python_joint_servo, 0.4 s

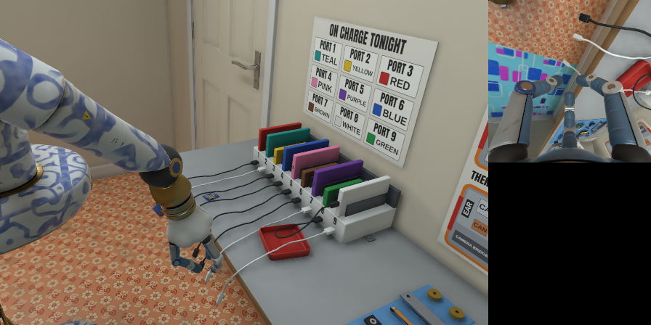R joints 89 61 55 124 -96 32 42, 404 -259 828, 30 -4 -95, 94 -13 31, 26, tips 0 -21 147, 18 11 146, -18 10 147. Torso joints 577. Base. Camera 198 -784 1367, 42 77 -47, 89 -46 4
arm.servo_j([1.561, 1.057, 0.963, 2.171, -1.682, 0.557, 0.739])
arm.gripper.move(0.026)
arm.move_thumb(0.000, -0.021, 0.147)
arm.move_index(0.018, 0.011, 0.146)
arm.move_middle(-0.018, 0.010, 0.147)
torso.move(0.577)
base.move(0.000, 0.000, 0.000)

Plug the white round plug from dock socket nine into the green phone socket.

arm.servo_j([1.540, 1.117, 0.909, 2.159, -1.810, 0.550, 0.822])
arm.move_thumb(0.000, -0.020, 0.147)
arm.move_index(0.018, 0.010, 0.146)
arm.move_middle(-0.018, 0.010, 0.146)
